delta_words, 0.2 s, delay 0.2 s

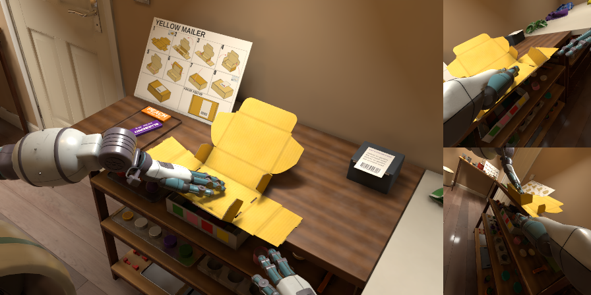R 148 858 538, -9 95 29, -27 -31 91, 35, tips 72 128 91, 38 178 119, 6 190 126. L -101 800 803, 13 98 -12, -88 6 -47, 35, tips 73 -128 92, 38 -177 119, 6 -190 125. Base. Camera 1624, 0 59 81, 100 -1 0

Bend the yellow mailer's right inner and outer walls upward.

R right 19 up 46 away 28 tipnear 2 ccw 6 tipright 1 close 1t501500500i500500500m500500500 L left 3 down 10 near 1 tipnear 2 tipleft 3 close 15t501500500i500500500m499519518 B500500500
